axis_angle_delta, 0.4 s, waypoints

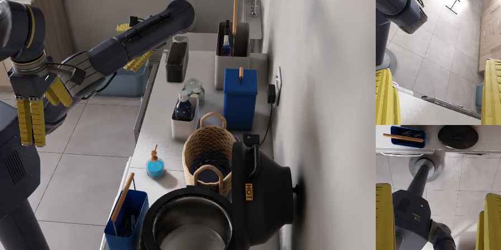R 446 0 689, 0 0 -100, 39 -92 0, 110. L 261 456 587, -77 -28 -57, -62 55 56, 110. Camera 1090 -393 1282, -43 62 -66, 83 55 -2

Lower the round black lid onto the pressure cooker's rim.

right position: 0.0 0.0 0.0; gripper: 11.0
left position: 0.2 -4.2 0.9; rotation: 0.30 0.69 0.66 21.3; gripper: 11.0
